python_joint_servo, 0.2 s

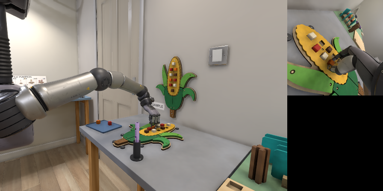R joints 115 -3 19 45 -51 -86 114, 620 -160 28, -2 0 -100, -2 -100 0, 9, tips 12 24 104, 13 53 106, 6 38 53, -9 36 48. Torso joints 607. Base. Camera 99 -676 286, 65 75 -13, 76 -65 2
arm.servo_j([2.004, -0.057, 0.323, 0.786, -0.896, -1.499, 1.995])
arm.gripper.move(0.009)
arm.move_thumb(0.012, 0.024, 0.104)
arm.move_index(0.013, 0.053, 0.106)
arm.move_middle(0.006, 0.038, 0.053)
arm.move_ring(-0.009, 0.036, 0.048)
torso.move(0.607)
base.move(0.000, 0.000, 0.000)

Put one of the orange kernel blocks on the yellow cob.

arm.gripper.move(0.012)
arm.move_thumb(0.012, 0.022, 0.104)
arm.move_index(0.013, 0.055, 0.106)
arm.move_middle(0.006, 0.038, 0.052)
arm.move_ring(-0.009, 0.035, 0.048)
